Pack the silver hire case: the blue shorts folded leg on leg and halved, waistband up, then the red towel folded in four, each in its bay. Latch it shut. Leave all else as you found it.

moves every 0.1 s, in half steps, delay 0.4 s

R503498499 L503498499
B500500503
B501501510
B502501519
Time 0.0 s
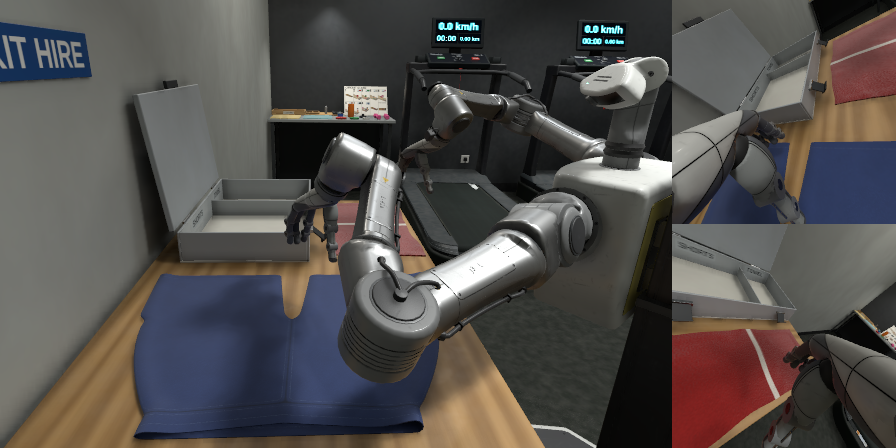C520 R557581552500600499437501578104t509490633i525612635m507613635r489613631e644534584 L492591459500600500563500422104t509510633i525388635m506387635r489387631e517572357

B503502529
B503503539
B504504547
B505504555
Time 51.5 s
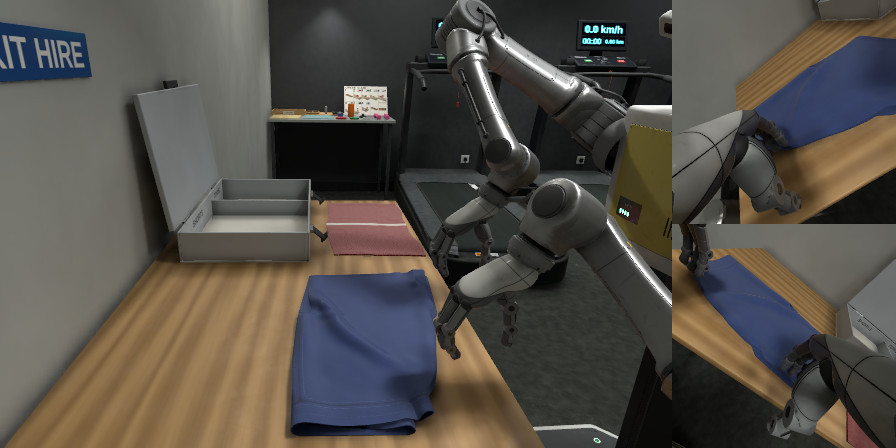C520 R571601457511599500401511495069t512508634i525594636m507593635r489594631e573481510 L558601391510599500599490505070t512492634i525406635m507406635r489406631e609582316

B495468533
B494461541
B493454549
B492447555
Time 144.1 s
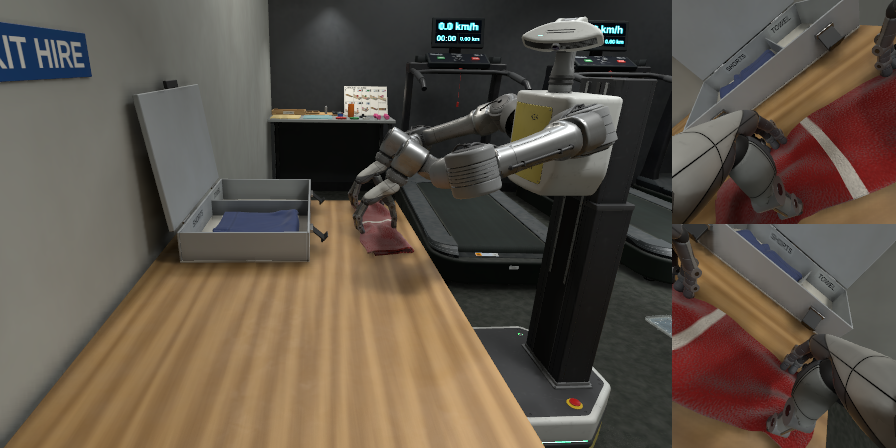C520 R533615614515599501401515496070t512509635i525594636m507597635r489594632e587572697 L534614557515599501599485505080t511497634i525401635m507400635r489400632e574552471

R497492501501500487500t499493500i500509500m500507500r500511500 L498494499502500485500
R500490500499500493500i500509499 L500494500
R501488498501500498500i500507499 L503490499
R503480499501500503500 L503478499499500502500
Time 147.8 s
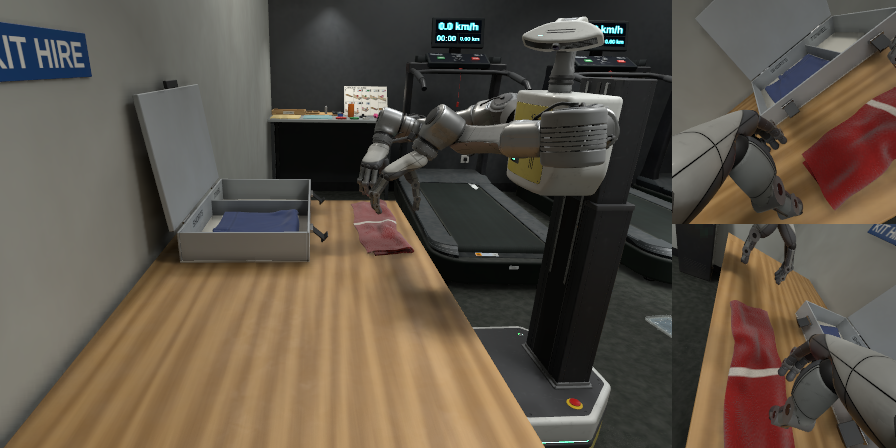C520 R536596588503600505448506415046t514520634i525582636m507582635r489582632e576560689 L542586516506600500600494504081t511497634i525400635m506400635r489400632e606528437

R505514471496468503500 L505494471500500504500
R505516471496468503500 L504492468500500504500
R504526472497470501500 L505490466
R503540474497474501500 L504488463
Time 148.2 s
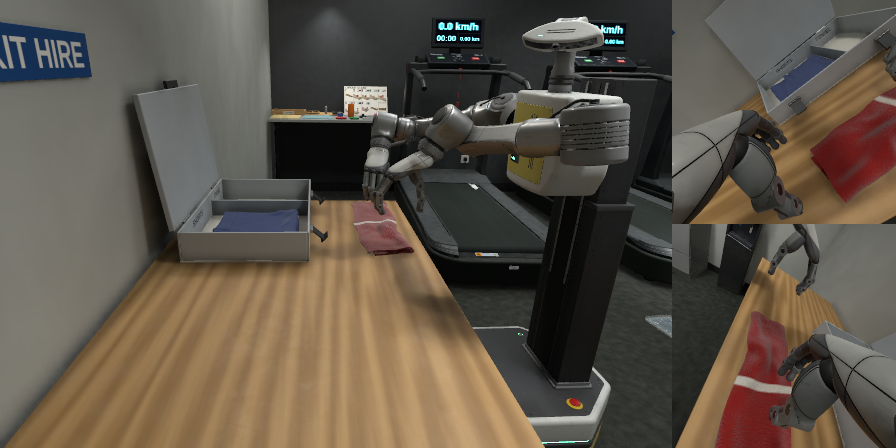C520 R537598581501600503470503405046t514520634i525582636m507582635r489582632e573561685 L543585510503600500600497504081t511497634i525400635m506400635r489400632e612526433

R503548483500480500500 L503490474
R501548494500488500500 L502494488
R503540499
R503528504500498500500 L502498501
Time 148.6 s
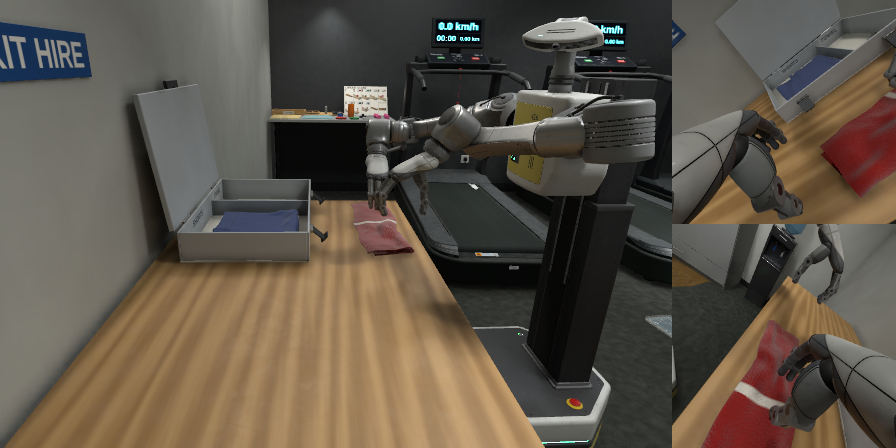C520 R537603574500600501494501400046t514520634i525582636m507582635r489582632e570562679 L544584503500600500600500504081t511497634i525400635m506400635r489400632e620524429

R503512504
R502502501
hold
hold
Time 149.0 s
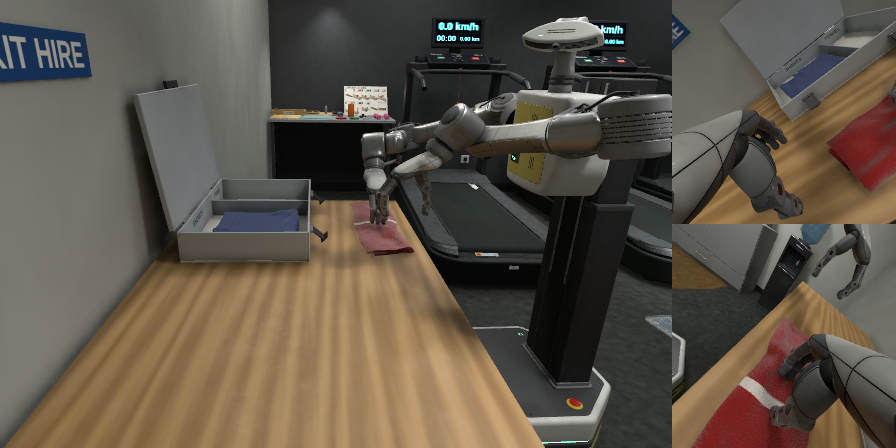C520 R537613571500600500504500400046t514520634i525582636m507582635r489582632e570567675 L544583499500600500600500504081t511497634i525400635m506400635r489400632e624523428

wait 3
R501498503 L503496504
hold
Rm499499500
hold
hold
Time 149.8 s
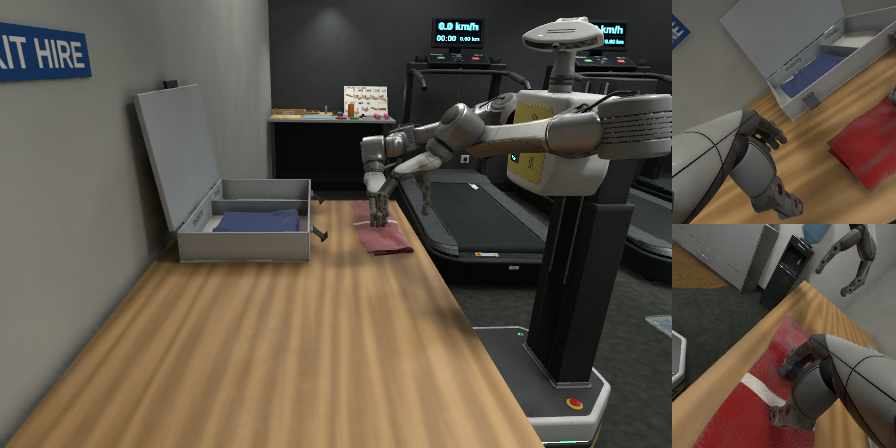C520 R537615571500600501505501400046t514520634i525582636m507582635r489582632e570568675 L544583499500600500600500504081t511497634i525400635m506400635r489400632e624523428

hold
R503500504i501500499m501500500
R503502504
R502504501
hold
R502502501i500500501m500501501
R501504503
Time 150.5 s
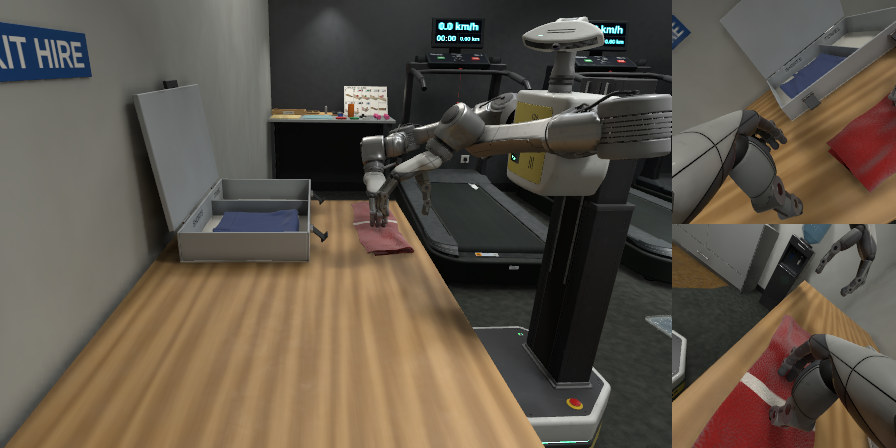C520 R537615572500600501505501400045t514520634i525582635m506581635r489582632e570568675 L544582499500600500600500504081t511497634i525400635m506400635r489400632e624523428

hold
Ri499501500
hold
R502506501m500502500
hold
Rt500500501i500501501
hold
Rm500502501
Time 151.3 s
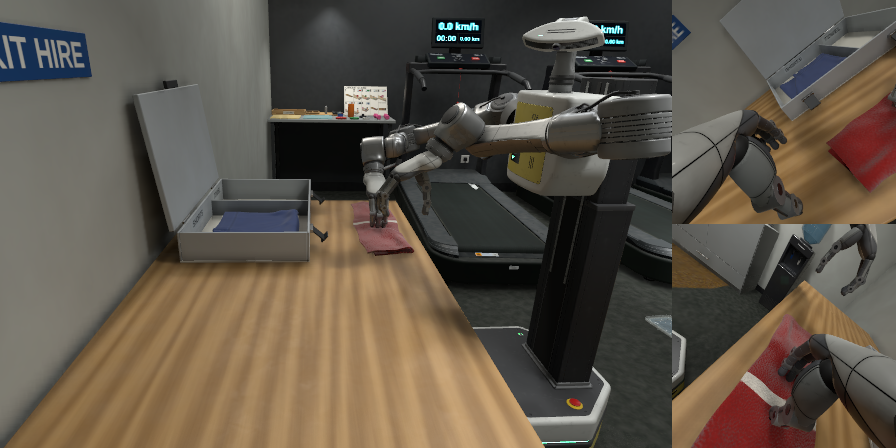C520 R537616571500600500505500400045t514520634i525581635m507581635r489582632e571569675 L544582499500600500600500504081t511497634i525400635m506400635r489400632e624523428

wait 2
Rt501505500i500495500m500498501r500496500
Rt501507499i500494499m500496500r500494500
Ri500493499m500495500r500494500
R503506504500500500500t501506500i500494500m500495500r500494500
Rm500495500r500494500
Rt501504500i500495500m500495500r500494500
Rt501506500i500494500m500495500r500494499
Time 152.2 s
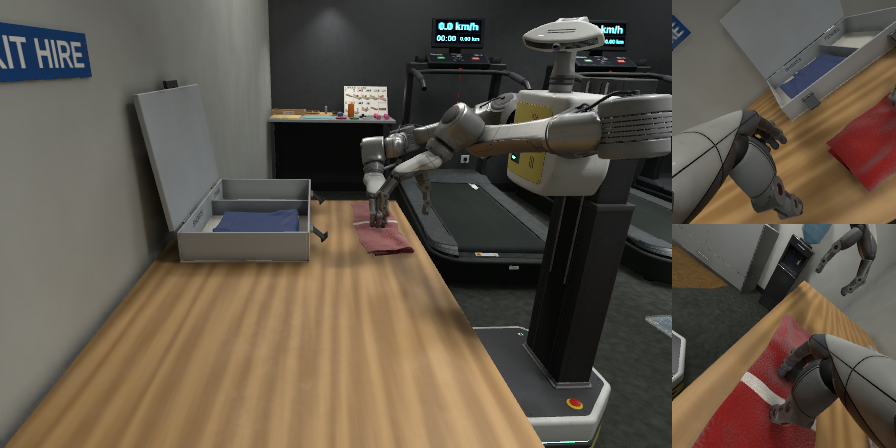C520 R537616571500600500505500400040t514522635i525578636m507580635r489578632e570569675 L544582499500600500600500504081t511497634i525400635m506400635r489400632e624523428

Rt501506500i500494500m500495500r500494499
Rt501506500i500494500m500495500r500494500
Rt501507499i500493499m500495500
Rt501507499i500493499m500495500r500495500
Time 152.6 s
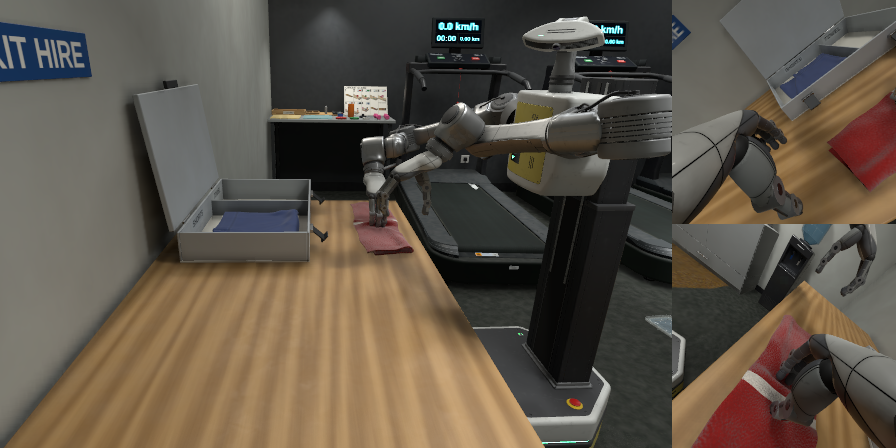C520 R537616571500600500505500400031t515526635i525573636m507574635r489571632e571569675 L544582499500600500600500504081t511497634i525400635m506400635r489400632e624523428

Rt501507500i500494500m500495500r500494500
Rt501506500i500495500m500495500r500495500
Rt500502500i499494500m500495500r500495500
Rt500502499i499493499m500494500r500494500
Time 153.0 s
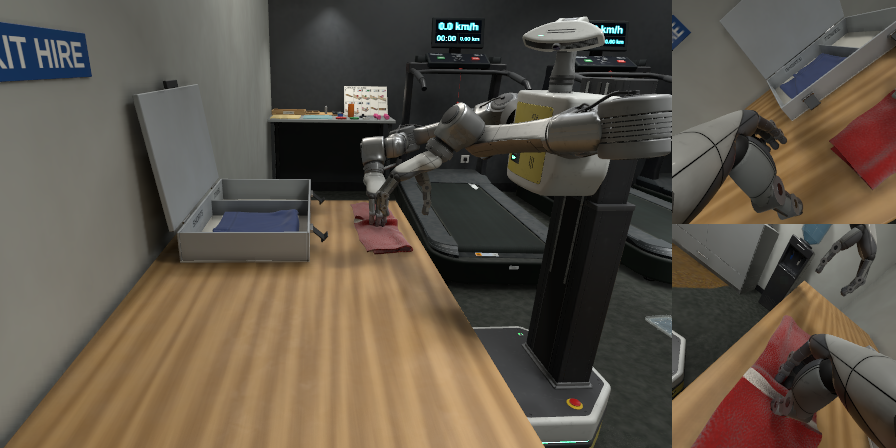C520 R537616571500600500505500400019t515531635i525566636m507568635r489564632e571569675 L544582499500600500600500504081t511497634i525400635m506400635r489400632e624523428

Ri499492499m500494500r500494500
Ri500496499m500494499
Rm500493499
Rt501512497i499493497m499496498
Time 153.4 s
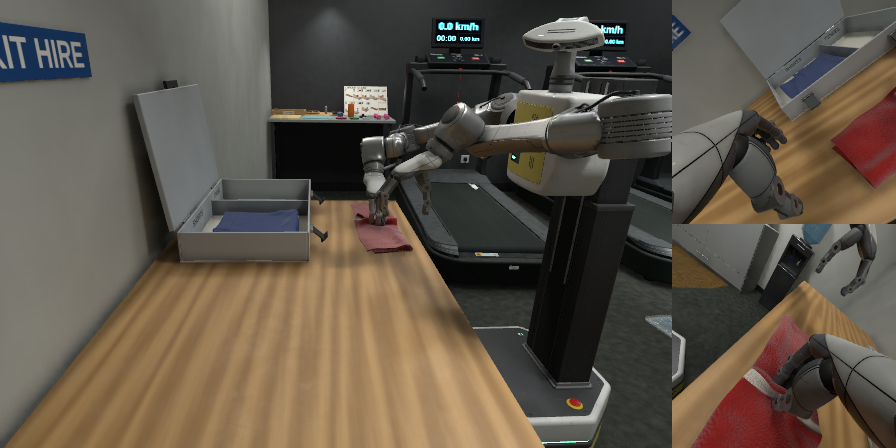C520 R537615571500600500505500400013t516533636i525561636m507563636r489557632e571569675 L544582499500600500600500504081t511497634i525400635m506400635r489400632e624523428

Rt503525492i497486494m499494496
Rt504536486i495480492m499490495
Rt505537484i495480491m499489494
Rt504535485
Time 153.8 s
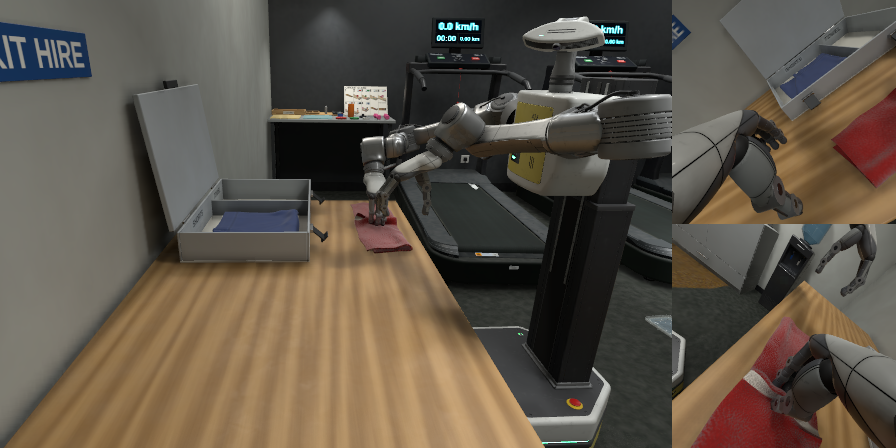C520 R537615571500600500505500400011t515531635i525558636m507559636r489552632e571569675 L544582499500600500600500504081t511497634i525400635m506400635r489400632e624523428

Rt504535484i494481491
Rt504535485
Rt504535485i495480491m500488495
R502508501t504535485
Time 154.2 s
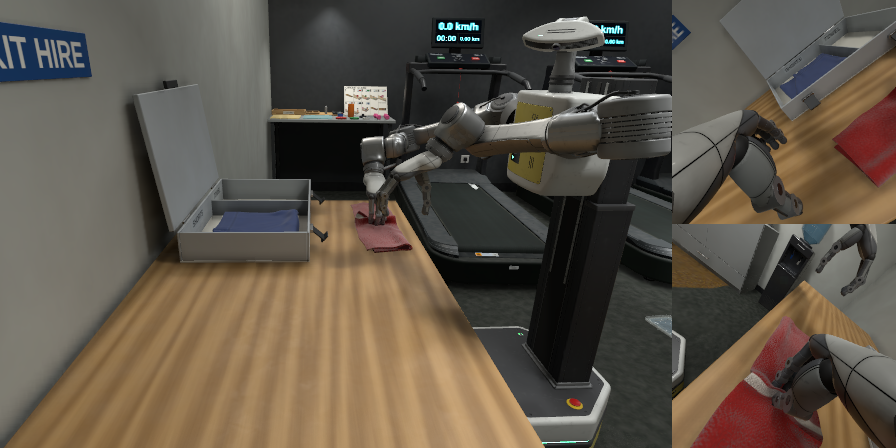C520 R537616571500600500505500400004t516536634i526554636m506558636r489552632e571569675 L544582499500600500600500504081t511497634i525400635m506400635r489400632e624523428

Rt504535484i495479490
R503506504t504536484i495479490m500487494
Rt505536484
Rt505536484
Rt505536484
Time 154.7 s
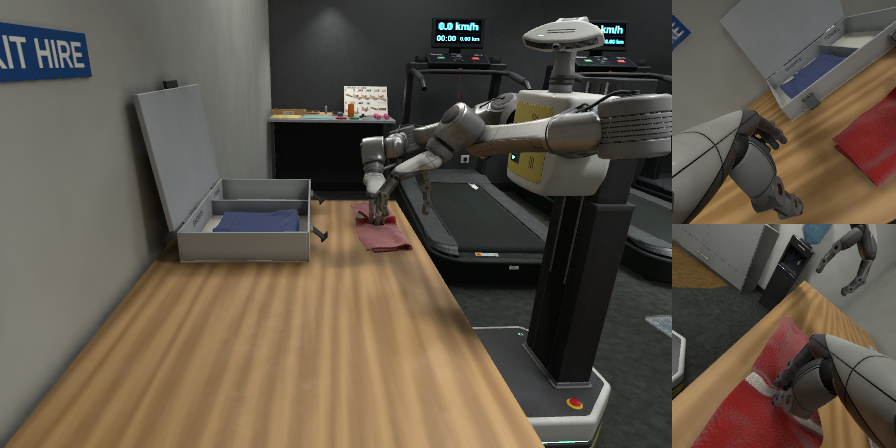C520 R537616571500600500505500400003t516537634i525554636m506558636r489552632e571569675 L544582499500600500600500504081t511497634i525400635m506400635r489400632e624523428

Rt505536484
R503506502t505536484
Rt505536484
Rt505536484
Rt505536484
Rt505536484
Rt505536484
Rt505536484
Rt505536484
Rt505536484
Rt505536484
R503502502t505536484
R503494502t505536484
R503482502t505536484
R502468501t505536484
R502460501t505536484
R503460502t505536484
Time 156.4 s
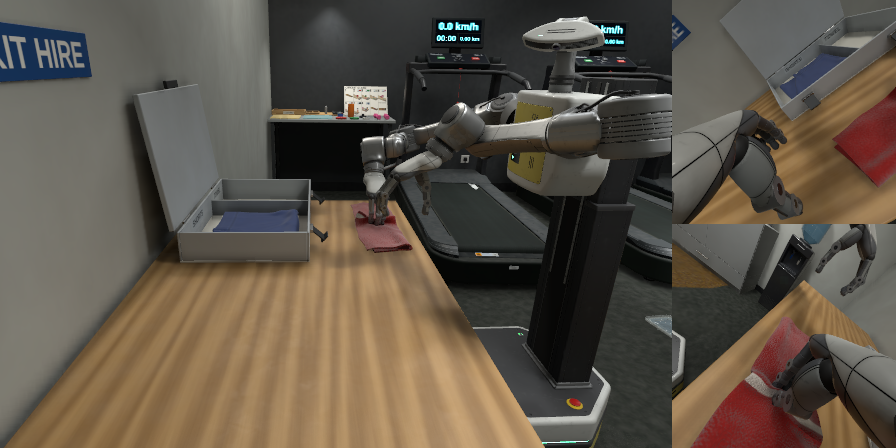C520 R537615571500600500505500400003t516537634i525554636m507558637r489552632e571569676 L544582499500600500600500504081t511497634i525400635m506400635r489400632e624523428

R501460503t505536484
R501460503t505536484m498486493
R502462501t505536484
R502462501t505536484
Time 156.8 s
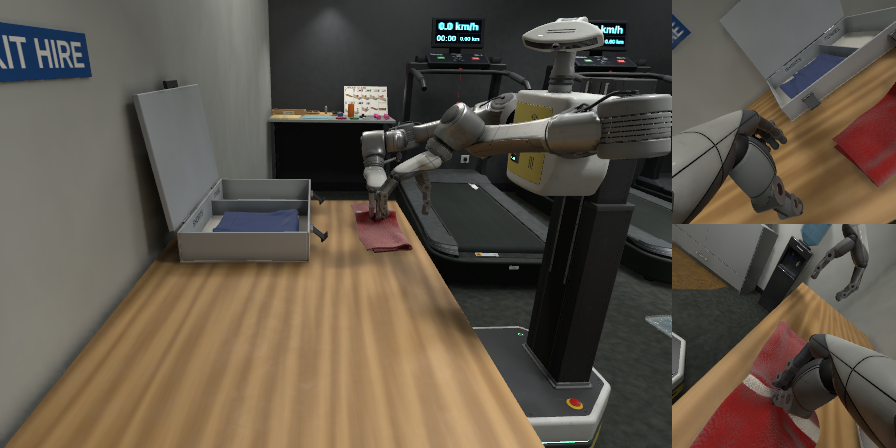C520 R537610571500600500505500400003t516537634i525554636m507559637r489552632e570565676 L544582499500600500600500504081t511497634i525400635m506400635r489400632e624523428

R501460503t505536484
R501460503t505536484
R503460502t505536484
R503460502t505536484
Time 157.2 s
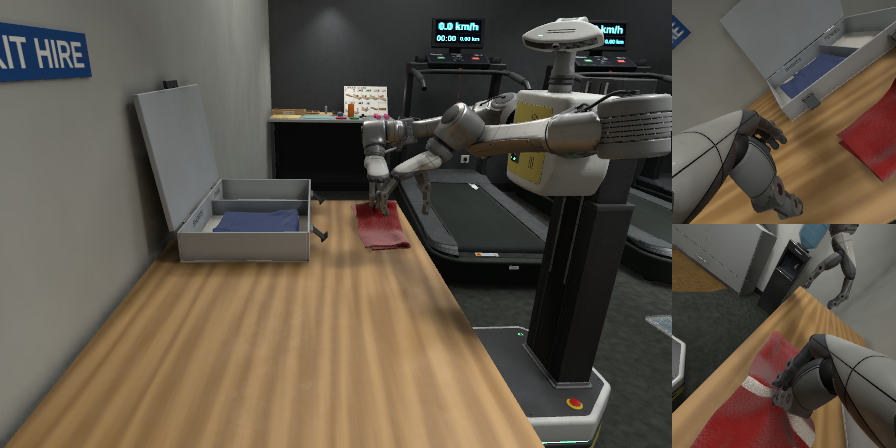C520 R537601572500600500505500400003t516537634i525554636m506558637r489552632e568561676 L544582499500600500600500504081t511497634i525400635m506400635r489400632e624523428

R501460503t505536484
R501460503t505536484
R501462503t505536484
R502462501t505536484
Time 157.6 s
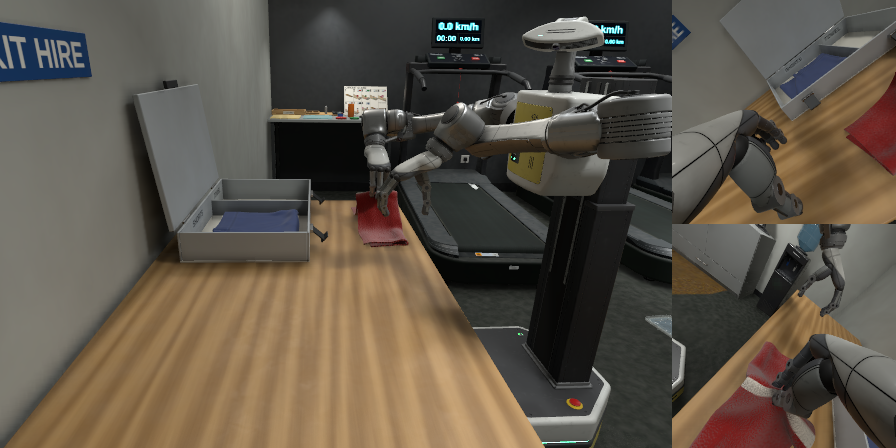C520 R537593572500600500505500400002t516537635i525554636m506558637r489552632e567556676 L544582499500600500600500504081t511497634i525400635m506400635r489400632e624523428

R502460501t505536484
R503460502t505536484
R503460504t505536484
R503460504t505536484
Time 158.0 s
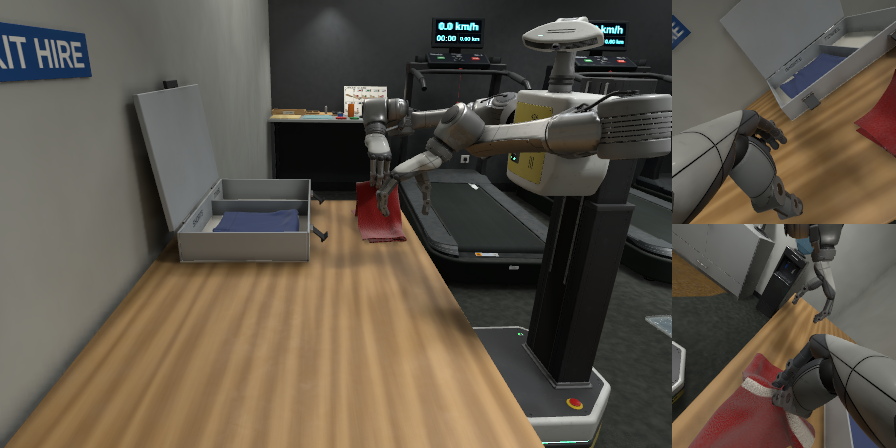C520 R537584572500600500505500400002t516537635i525554636m506558637r489552632e566551676 L544582499500600500600500504081t511497634i525400635m506400635r489400632e624523428

R501460503t505536484
R501460503t505536484
R501462503t505536484
R503460504t505536484
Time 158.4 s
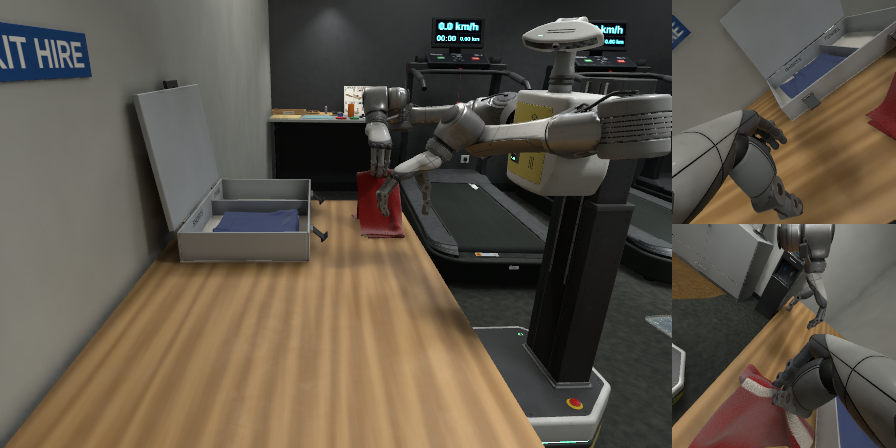C520 R537576572500600500505500400002t516537635i525554636m506558637r489552632e565547676 L544582499500600500600500504081t511497634i525400635m506400635r489400632e624523428

R503462504t505536484
R501464503t505536484
R501470503t505536484
R503478502t505536484
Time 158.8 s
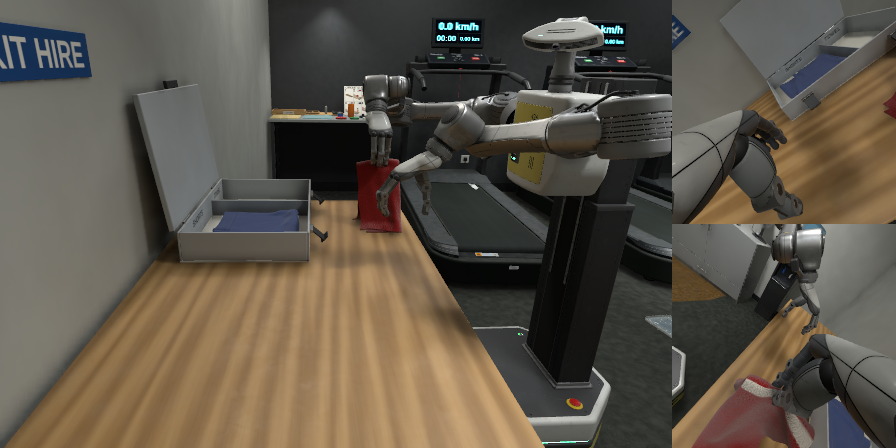C520 R537568572500600500505500400002t516537635i525554636m506558637r489552632e564542675 L544582499500600500600500504081t511497634i525400635m506400635r489400632e624523428

R503486502t505536484
Rt505536484
Rt505536484
Rt505536484
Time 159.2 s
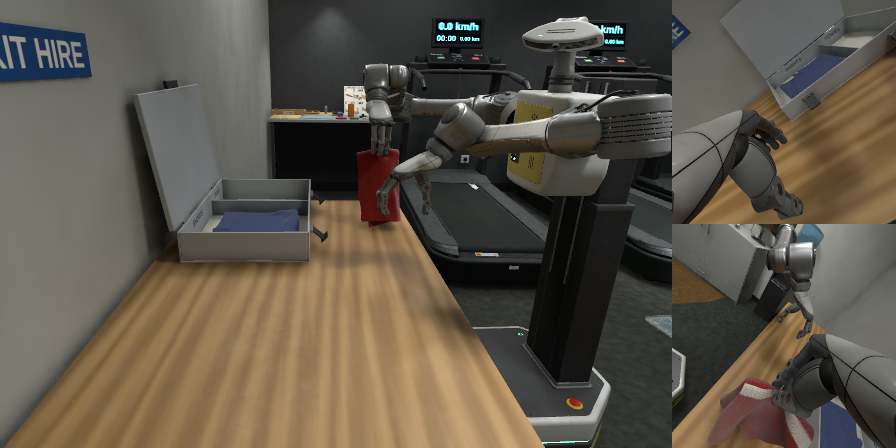C520 R537560572500600500505500400002t516537635i525554636m506558637r489552632e564537674 L544582499500600500600500504081t511497634i525400635m506400635r489400632e624523428

Rt505536484
Rt505536484
Rt505536484
Rt505536484
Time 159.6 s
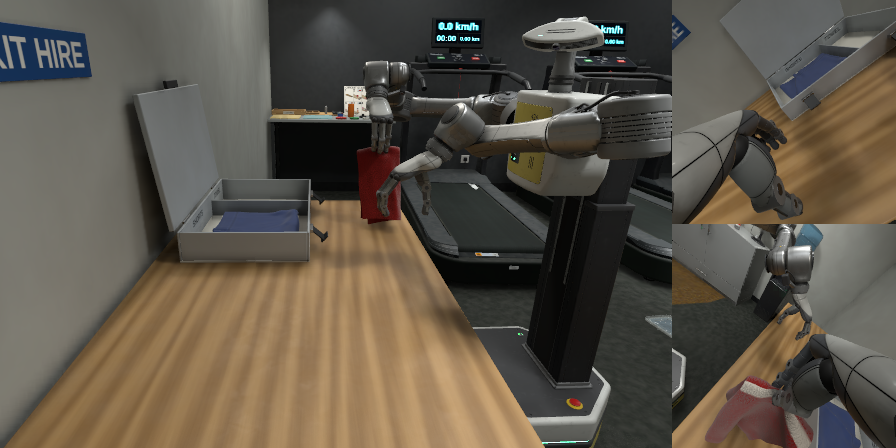C520 R537559572500600500505500400002t516537635i525554636m506558637r489552632e563537674 L544582499500600500600500504081t511497634i525400635m506400635r489400632e624523428

Rt505536484
Rt505536484
Rt505536484
Rt505536484
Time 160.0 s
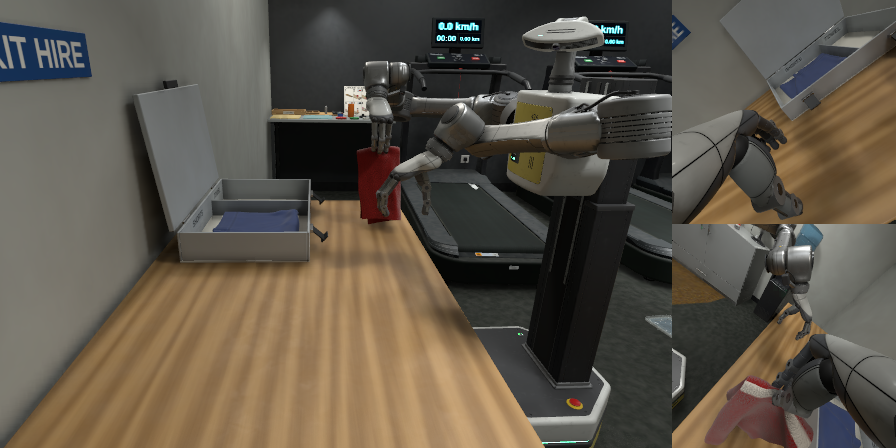C520 R537559572500600500505500400002t516537635i525554636m506558637r489552632e563537674 L544582499500600500600500504081t511497634i525400635m506400635r489400632e624523428

Rt505536484
Rt505536484
Rt505536484
Rt505536484
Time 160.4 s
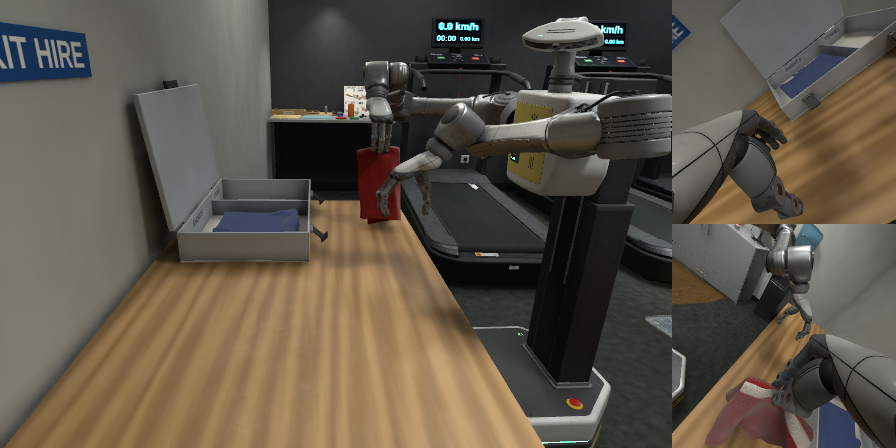C520 R537559572500600500505500400002t516537635i525554636m506558637r489552632e563537674 L544582499500600500600500504081t511497634i525400635m506400635r489400632e624523428

Rt505536484
Rt505536484
Rt505536484
Rt505536484
